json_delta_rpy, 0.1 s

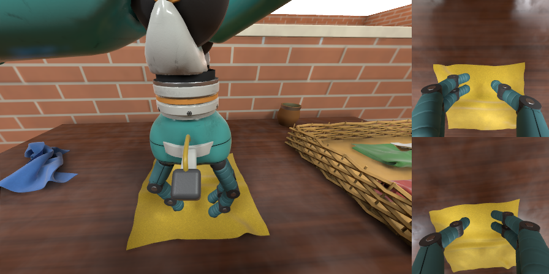R 540 16 72, 1 -1 -100, 1 -100 1, 37, tips 0 -28 146, 12 27 146, -12 26 146. L 336 15 71, 1 -1 -100, -1 100 -1, 37, tips 0 28 146, 12 -27 147, -12 -26 147. Base. Head 0 29. Camera 199 0 260, 88 0 -48, 0 -100 0

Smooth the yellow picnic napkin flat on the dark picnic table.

{"right": {"position": {"x": -0.1, "y": 1.3, "z": -4.1}, "rotation": {"roll": 0.0, "pitch": 0.0, "yaw": 0.5}, "grip": 0.30}, "left": {"position": {"x": 0.0, "y": -0.1, "z": -4.0}}}
